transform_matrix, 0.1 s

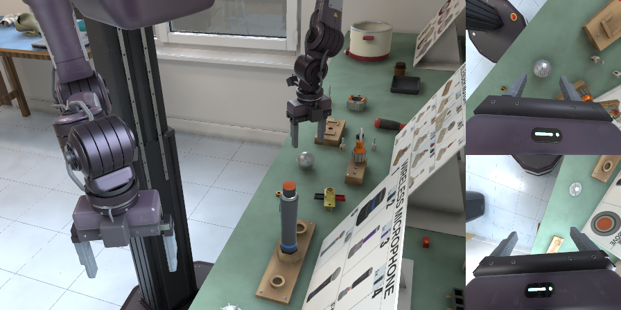R 392 -318 1011, 0 0 -100, 64 77 0, 110. L 203 339 871, -1 0 -100, 39 92 -1, 68. Base. Camera 867 -514 1491, -64 56 -52, 68 73 -6
right matrix: -0.765 0.644 -0.001 0.392 0.644 0.765 0.004 -0.318 0.003 0.002 -1.000 1.011; gripper: 0.110
left matrix: -0.920 0.392 -0.009 0.203 0.392 0.920 -0.003 0.339 0.007 -0.006 -1.000 0.871; gripper: 0.068
base: 0.000 0.000 0.000

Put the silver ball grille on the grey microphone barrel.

left matrix: -0.920 0.392 0.001 0.203 0.392 0.920 0.002 0.340 0.000 0.002 -1.000 0.855
